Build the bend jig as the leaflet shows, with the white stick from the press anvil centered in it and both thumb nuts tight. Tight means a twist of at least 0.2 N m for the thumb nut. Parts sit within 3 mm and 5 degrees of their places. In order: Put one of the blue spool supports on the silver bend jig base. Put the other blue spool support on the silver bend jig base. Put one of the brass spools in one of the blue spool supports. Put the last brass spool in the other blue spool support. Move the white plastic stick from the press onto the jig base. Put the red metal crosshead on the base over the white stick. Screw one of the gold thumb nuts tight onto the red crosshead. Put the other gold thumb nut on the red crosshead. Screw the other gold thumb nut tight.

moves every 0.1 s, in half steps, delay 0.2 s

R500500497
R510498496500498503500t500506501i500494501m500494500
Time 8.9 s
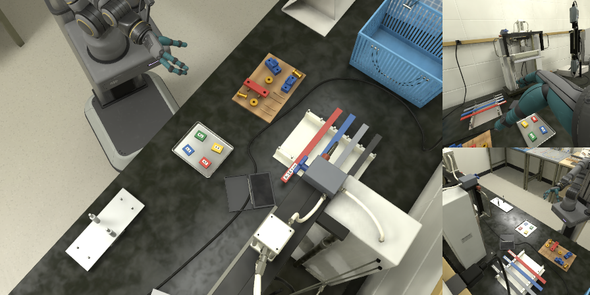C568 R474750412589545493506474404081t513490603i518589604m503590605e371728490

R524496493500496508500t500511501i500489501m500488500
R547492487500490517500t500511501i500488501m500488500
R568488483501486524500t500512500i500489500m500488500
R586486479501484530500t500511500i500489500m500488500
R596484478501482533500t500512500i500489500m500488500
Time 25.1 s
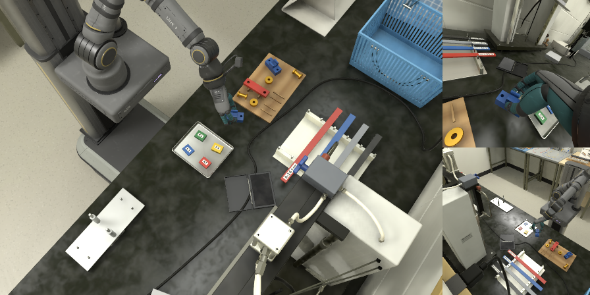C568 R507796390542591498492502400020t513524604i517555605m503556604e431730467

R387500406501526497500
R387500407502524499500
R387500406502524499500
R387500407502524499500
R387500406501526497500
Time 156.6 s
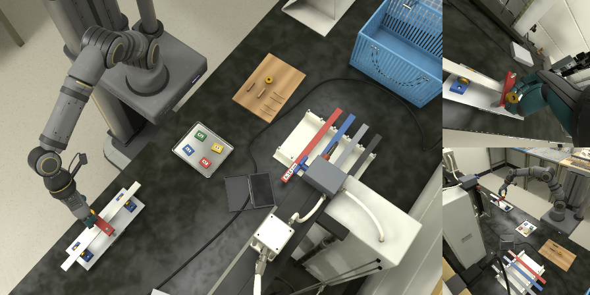C568 R409793315499600501542501409020t512523604i520556605m505556605e427728407

R501500497497636499500i499494498m500494498
R501500497496638502500
R501500497497642503500
R501498497498646505500
R500496496499650507500
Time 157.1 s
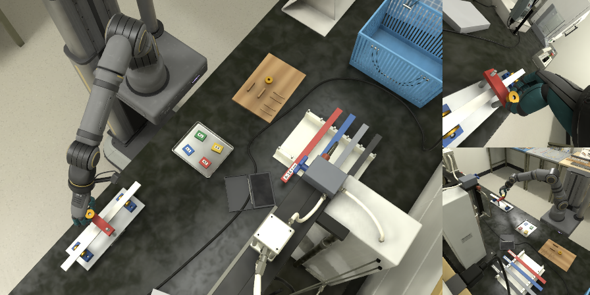C568 R410793316502600502452503412020t512524604i520556605m505556605e443725411

R501496497499650507500t502511497
R501498497500624506500t501506499i500498500m500498500
R502500499500580504500t500501500i500501500m500501500
R502500499501512502500t501500500i500502500m500501500
R500500500500442500500t501499500i500502500m500502500
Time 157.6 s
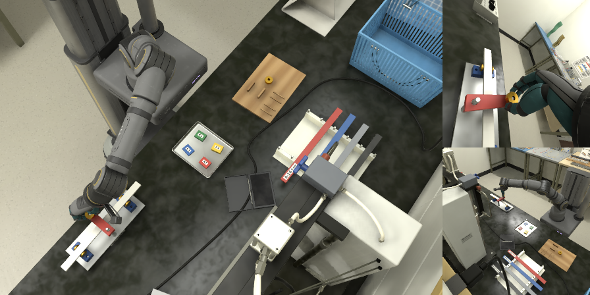C568 R410793315502600500402502482020t512523604i520555605m505556605e458741395

R500500500500392500500i500502500
R501500502500366500500i500501500
R502502504500356500500i500499500m500500499
R503502503498356501500t500501499i500499500
R503498501496358502500m500499500
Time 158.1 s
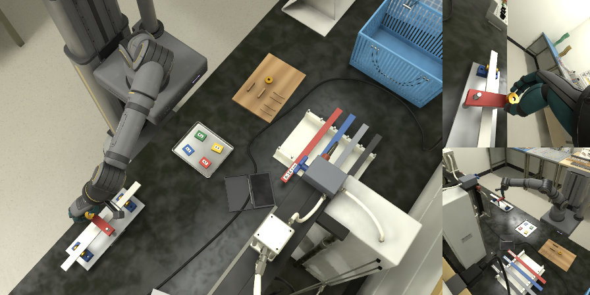C568 R410793315501600501408501460026t512520605i520558605m505558605e456734402

R502494499496364502500
R500490500496366500500
R499490498496362500500
R499492498495356498500m500499499
R500492496494352496500
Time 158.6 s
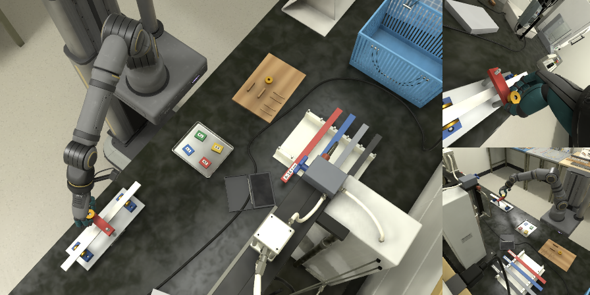C568 R410794316500600503480503402024t513521604i520558605m505558605e437725412

R501494497495364493500t500502500i500501500m501500500
R499496498496404495500i500499500m500499500
R499498498498462494500t501508499i499497500m500497500
R500498500499532498500t501513497i499494499m499494499
R502498499499588498500
